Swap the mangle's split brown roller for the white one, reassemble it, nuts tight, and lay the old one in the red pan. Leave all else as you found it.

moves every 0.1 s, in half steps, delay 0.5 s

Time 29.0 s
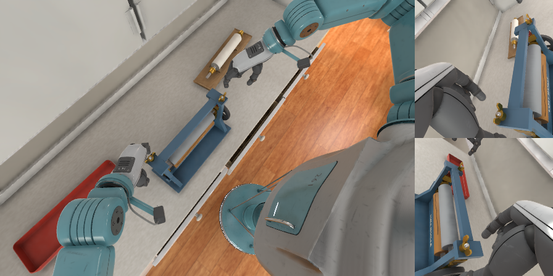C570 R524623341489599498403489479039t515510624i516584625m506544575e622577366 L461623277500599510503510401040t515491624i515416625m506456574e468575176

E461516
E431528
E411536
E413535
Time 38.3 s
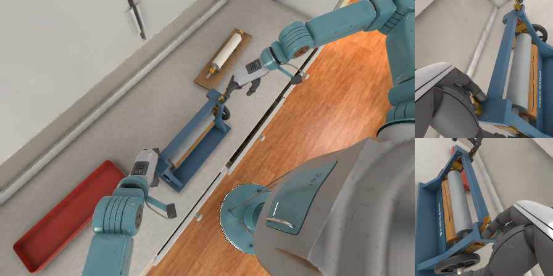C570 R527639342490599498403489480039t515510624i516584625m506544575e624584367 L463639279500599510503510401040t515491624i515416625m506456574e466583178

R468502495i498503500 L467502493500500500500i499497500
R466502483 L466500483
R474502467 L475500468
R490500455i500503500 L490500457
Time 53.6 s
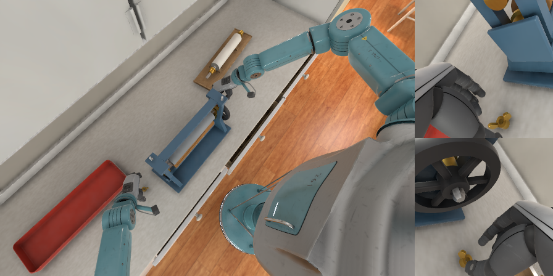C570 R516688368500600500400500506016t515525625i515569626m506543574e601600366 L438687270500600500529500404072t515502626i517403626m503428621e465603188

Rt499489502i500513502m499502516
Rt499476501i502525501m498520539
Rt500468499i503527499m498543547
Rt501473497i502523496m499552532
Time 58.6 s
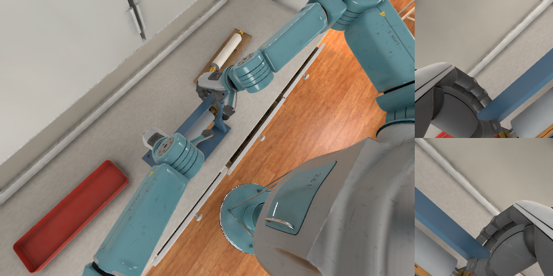C570 R502632333500600500421500562022t515528624i520565625m504566625e582572359 L469632291500600500578500438023t515471624i521434625m504434626e465574206

R535576473500502500500 L533578471
R521596484 L521596484
R511608491e473562498 L511608491e492560519
R508612494e474568495 L508612494500500500500e496566518
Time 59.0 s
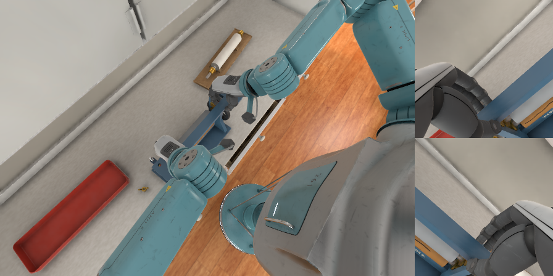C570 R514629323499600500421499562022t515528624i520565625m504566625e585568360 L481629282499600500578501438023t515471624i521434625m504434626e465571202

R506612495e477572493 L508612494e499568518
R506612495e480576490 L508612494e504572518
R508610497e483576488 L506612495e508574514
R506608495501500502500e486576485 L506610495e511572511
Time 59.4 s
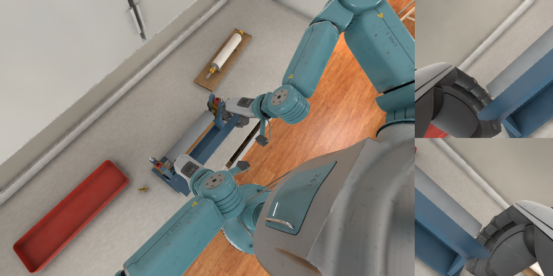C570 R522644317499600501422499562022t515528624i520565625m504565625e582577360 L489644275499600501578501438023t515472624i521434625m504434626e464579203

R506600495e489568483 L506600495e513564510
R503586498e492558483 L502586496e512554509
R503560500e496540488 L502560499503502500500e509538505
R500528500 L502530499e505518504
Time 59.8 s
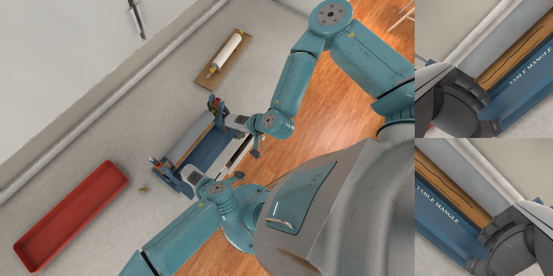C570 R523667316499600501422499562022t515528624i520565625m504566625e577591359 L490667274499600501578501438023t515472624i521434625m504434626e464594208

R500506500 L500506500
hold
hold
hold
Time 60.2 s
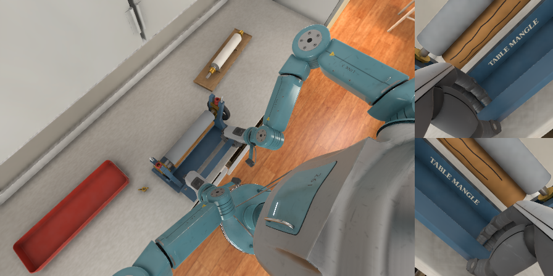C570 R524688315499600501422498562022t515528624i520565625m504566625e574605356 L491688273499600501578501438023t515472624i521434625m504434626e466607210

R500504500502500499500 L499504498
R500510500 L499512498
R500514500 L499514498502498499500
R500514500502500499500t501517495i500489497m501493498 L500514500t501482495i499511497m501507498
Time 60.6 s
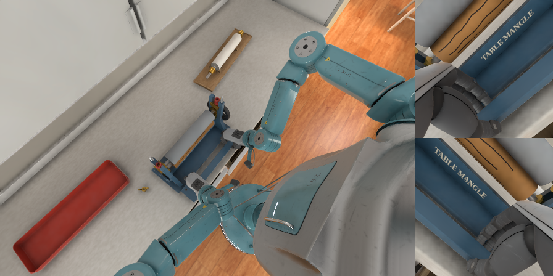C570 R524692315499600501422498562022t515528624i520565625m504566625e574608355 L491692273499600502578502437023t515472624i521434625m503434626e467609210

R500510500t500506499i500496499m500498499 L500510500t500494498i500504499m500503499
Rt500499500i500501500m500501500 Lt500501500i500499500m500499500
Rt500499500i500501500 Lt500501500i500499500
Rt500498500i500502500m500502500 Lt500501500i500498500m500498500
Rt500498500i500502500m500502500 Lt500502500i500498500m500498500
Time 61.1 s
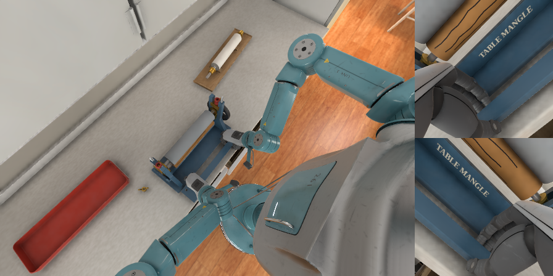C570 R524694315499600502422498562022t515528624i520565625m504566625e574609354 L491695273499600502578502438023t515472624i521434625m503434626e467611210

Rt500494500i500505500m500506500 Lt500506500i500495500m500494500
Ri500505500 Lt500506500i500495500m500493500
Lm500493499
Rt500499500
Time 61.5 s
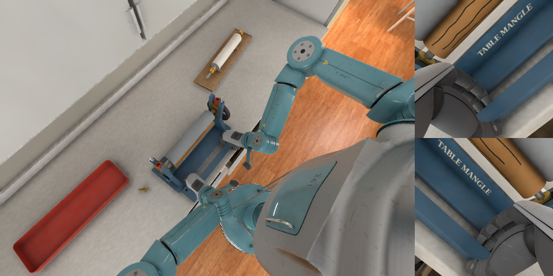C570 R524696315500600502422498562027t515526624i521567625m504568626e573610354 L491696273499600502578502438027t515474625i521432625m504432626e467612210

R498498501 L498498501m501495500
R500484500 L498484501500502500500
R500466500500496500500m501502500 L499466498500504500500
R500446500500486500500m500501500e508454517 L500448497500514500500m500501501e486456485
R500432500500476500500e514436522 L500434497500526500500m500503500e483438478
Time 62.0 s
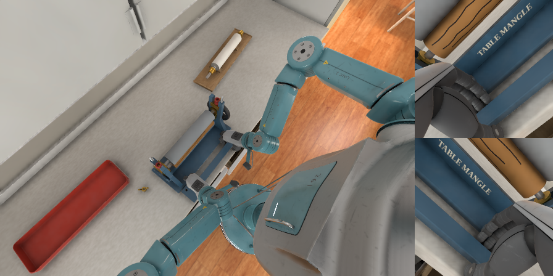C570 R524696315500600502422498562037t515520624i521573625m504572625e573610354 L491696273499600502578502438037t515479625i521427625m504428625e467612210

R501424502500468500500m500499500e525426526 L497424500500534500500t500499500e483428468
R502422506500464500500e535422529 L494420499500536500500e488426459
R501420507500462500500 L493420498498538501500
R501418507499462498500e555432525 L493420498497538500500e497438444
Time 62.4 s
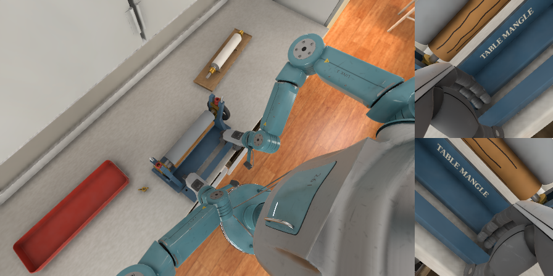C570 R524692315500600502421498561038t515520624i521573625m504574626e574608355 L491692273499600502578502437040t515480625i521427625m505423625e467610209

R501418507499462498500e563442522 L493420498499538498500e502442440
R500420510499462498500 L493420498500536500500
R500420510499462498500 L493420498498536501500
R500420510500464500500 L492420499498538501500e514440456
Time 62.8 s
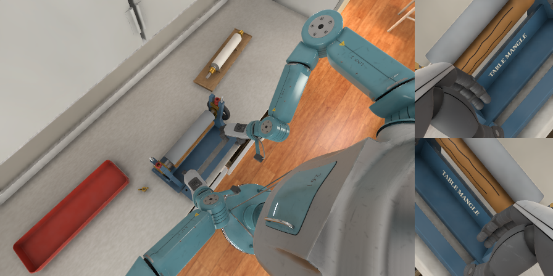C570 R525677315499600502410498543038t515520624i521573625m504573625e579594360 L490677273499600503562502422039t515480625i521427625m505426625e463596203

R501420507500464500500e552440498 L492420499500538500500e516448452
R501420507500462497500e550448496 L492420499499538498500e516460459
R499422511500462497500e546462494 L490422500497538500500e513466467
R495428516499462498500e539470495 L486428501498538501500
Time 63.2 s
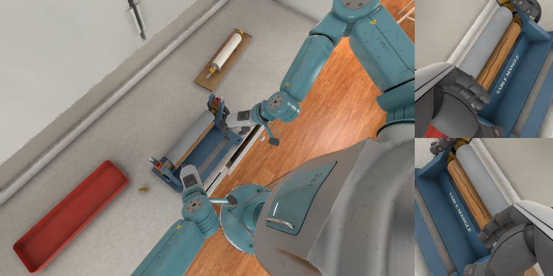C570 R525660317499600502401499517038t515520624i521573625m504573625e591580364 L489660272500600502539502408038t515479625i521427625m505426625e464582191

R489438521499462498500e525482496 L478438504500538500500
R481450530500462500500e512494499 L469450512499538498500
R472466539500462500500 L458464518497538500500
R465478550499462498500 L447476523498538501500
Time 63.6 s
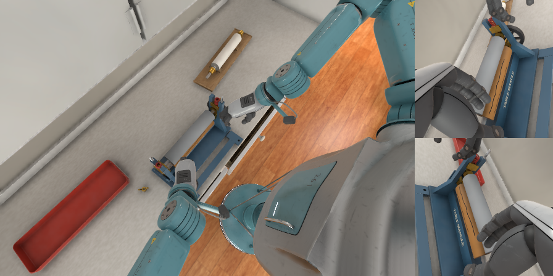C570 R525643319499600501400499490038t515520624i521573625m504573625e602567364 L487643272500600502512502401038t515479625i521427625m505426625e467571182

R459490558499462498500 L438488528500538500500
R456498557500462500500 L432498530500538500500
R458508553500462500500 L435510528500538500500
R466520544500464500500 L447520523500536500500
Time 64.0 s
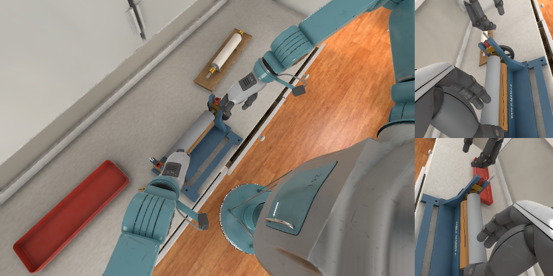C570 R523630323499600501407500464038t515520624i521573625m504573625e608563363 L483630273500600501486501401038t515479625i521427625m505426625e469567179

R479540529500468500500 L468538515500532503500e493524546
R491552512501476502500e473526498 L486550505500526503500
R500552503503486500500e486520501 L497554500
R502548499e493520501 L502550499500506500500
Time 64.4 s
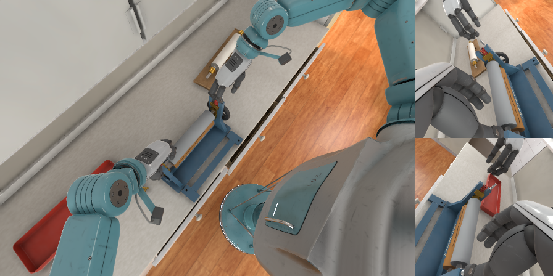C570 R514627334500600500420500440038t515520624i521573625m504573625e602570365 L470626279501600500459501409038t515479625i521427625m505426625e466572187

R502548499e496520501 L500548500
R500546500500500500500 L498546501
R498544501 L500544500
R500546500 L502546499
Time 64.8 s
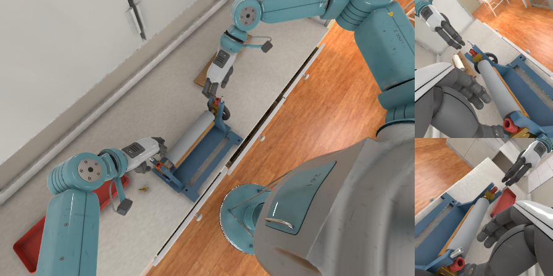C570 R509634341500600499435499424038t515520624i521573625m504573625e593578364 L463634282500600500439500420038t515479625i521427625m505426625e464578197

R500542500 L500542500
R500538500t500504500i500497500m500496500 L500538500t500496500i500504500m500503500
R500526500t500505500i500495500m500495500 L500524500t500495500i500505500m500504500
Rt500505500m500495500 L500510500t500495500i500505500m500504500
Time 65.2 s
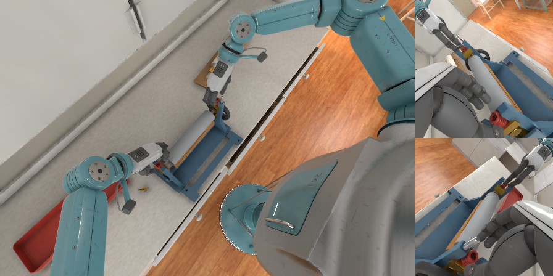C570 R509644341500600500437500422038t515520624i521573625m504573625e592582365 L463644282500600500437500422038t515479625i521427625m505426625e463583198

Rt500505500i500495500m500495500 L500502500t500495500i500505500m500504500
Rt500504500i500495500m500495500 Lt500495500i500505500m499504500
Rt500504500i500495500m500494500 Lt500495500i500505500m499504500
Rt500499500i500495500m500497500 Lt500500499i500501500m500504501
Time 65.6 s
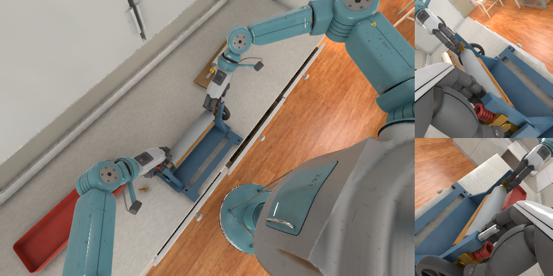C570 R509653341500600500437500422036t515521624i521572625m504572626e591587365 L463653282500600500437500422037t515479625i521427625m505427625e463588199

Rt500506499i500496499m500498499 Lm500504500
Rt501517495i500491497m500495497 Lt501492498i500506498m500501499
Rt503527491i500486495m500492496 Lt502482496i499513497m500503498
R500496500t503527490i500485494 L499496498t503473491i499518494m500507496
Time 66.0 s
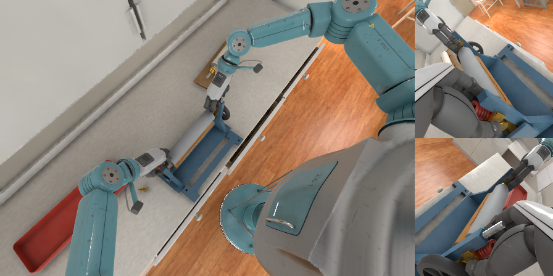C570 R509654341500600500437500422024t515527625i521566625m504566626e591588364 L463654282500600500437500422025t515472625i521434626m504432625e463588199

R500488500i499484494m500491496 L500488500t503473491i499518494
R500470500 L500470500i499519493m501508497
R500450500m501490496e506470501 L500450500
R500432500e506462501 L500432500e503466490
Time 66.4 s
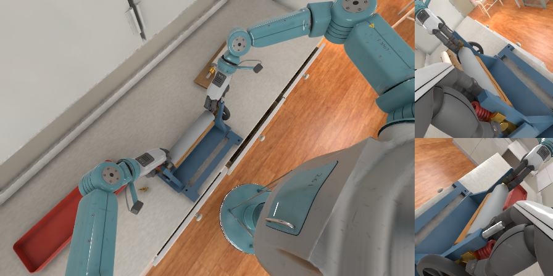C570 R509654341500600500437500422021t515527625i521563625m504564625e591588365 L463654282500600500437500422023t515472624i521435626m504435626e463588199

R502424499e507464499 L500424500e504458492
R500418500e508464497 L500420500500498500500e503470498
R502420499500502500500e505462496 L502420499500496500500e505466494
R514426499500508500500 L505426486500492500500e507458477
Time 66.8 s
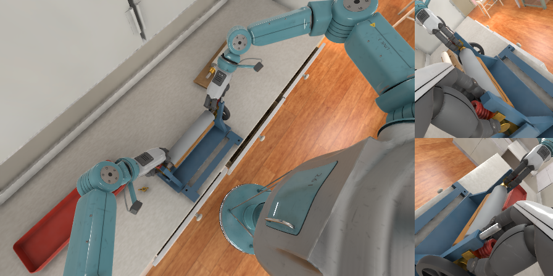C570 R509652341500600500437500422020t515529624i521563625m504564625e591587365 L463651282500600500437500422020t515470624i521435626m504435625e463587199

R536438497500516500500 L510436464500486500500
R566460497500520500500 L519460437499480498500
R590482496499522498500 L524482413500478500500
R600498495499522498500 L526500404500478500500
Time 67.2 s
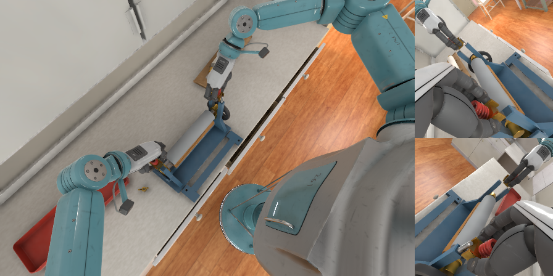C570 R510637341500600500437500422020t515529624i521563625m505564625e593579364 L463637282500600500438500422020t515470624i521435626m504435625e463581197

R596508496499522498500e611512500 L526508406499478498500
R584522498500522500500e596518493 L523522419499478498500
R569538497500522500500e579526491 L517538434499478498500
R552554498499520498500e559528492 L513554452499478498500
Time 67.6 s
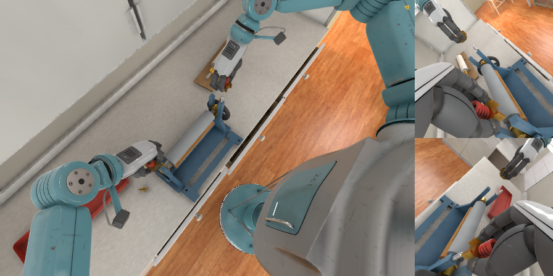C570 R517624341500600500430500429020t515529624i521563625m505564625e602573365 L465624275500600500446500416020t515470624i521435626m504435625e465574187

R536572500499520498500e541530494 L510570467497478500500
R521586501499522498500e523530497 L505586481497478500500
R508596501499522498500e504526502 L501598492499480498500
R503604500500520500500 L500604497499480498500
